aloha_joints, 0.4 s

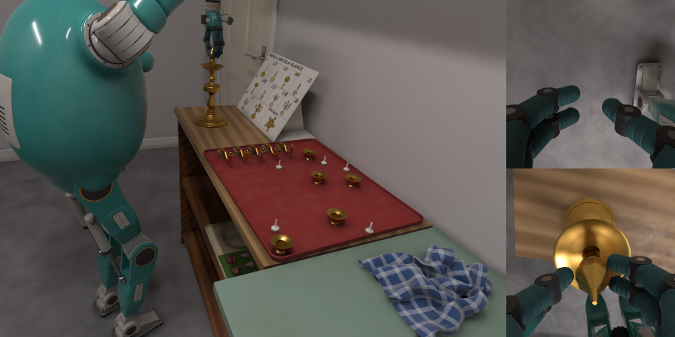R joints 135 26 -117 71 142 -74 152, 477 23 1099, 0 -2 -100, -18 -98 2, 30, tips 0 -24 145, 12 23 146, -12 24 146. L joints 24 44 -97 70 -158 27 -8, 130 330 427, 1 0 -100, 0 -100 0, 20, tips 0 19 146, 12 -18 147, -12 -18 147. Torso joints 487. Base. Camera -337 -1010 1314, 64 60 -48, 71 -70 8
[0.412, 0.760, -1.699, 1.226, -2.754, 0.472, -0.132, 0.16, 0.000, 0.019, 0.146, 0.012, -0.018, 0.147, -0.012, -0.018, 0.147, 2.357, 0.452, -2.050, 1.236, 2.485, -1.289, 2.649, 0.24, 0.000, -0.024, 0.145, 0.012, 0.023, 0.146, -0.012, 0.024, 0.146, 0.487, 0.000, 0.000, 0.000]

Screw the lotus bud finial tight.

[0.412, 0.760, -1.699, 1.226, -2.753, 0.472, -0.132, 0.16, 0.000, 0.019, 0.145, 0.012, -0.018, 0.147, -0.012, -0.018, 0.147, 2.354, 0.453, -2.045, 1.237, 2.479, -1.291, 2.630, 0.30, 0.000, -0.028, 0.145, 0.012, 0.027, 0.146, -0.012, 0.028, 0.146, 0.487, 0.000, 0.000, 0.000]
